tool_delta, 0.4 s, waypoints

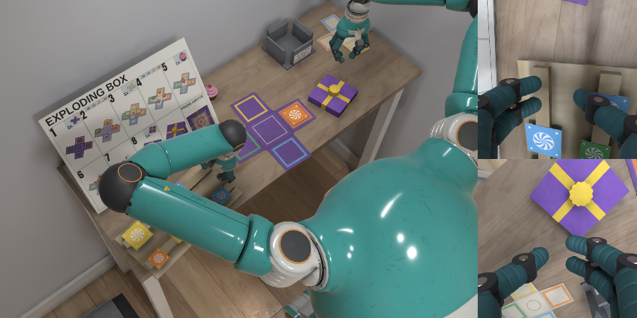R 308 1111 1035, 1 100 -1, -99 1 -15, 16, tips 0 -17 145, 12 16 146, -12 16 146. L -68 1177 691, -20 96 19, 69 28 -67, 30, tips 0 24 146, 12 -23 146, -12 -23 146. Base. Camera 2021, 0 85 52, 100 0 0

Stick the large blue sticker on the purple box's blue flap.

R500500500500500500501t500499500i500500500m500500500 L412491506510498495499t500500500i500500500m500500500 B500500500
